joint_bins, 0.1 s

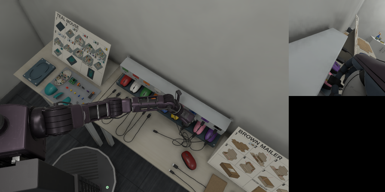R joints 28 30 94 64 -53 -50 53, 136 -728 133, 10 -27 -96, -71 -70 13, 4, tips 14 27 90, 15 50 92, 6 37 57, -8 34 51, -16 29 49. Torso joints 799. Base. Camera -247 -398 1293, 43 -9 -90, -16 -99 2

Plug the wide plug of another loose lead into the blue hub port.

128 128 128 128 128 128 128 0 128 128 128 128 128 128 128 128 128 128 128 128 128 128 128 128 128 128 128
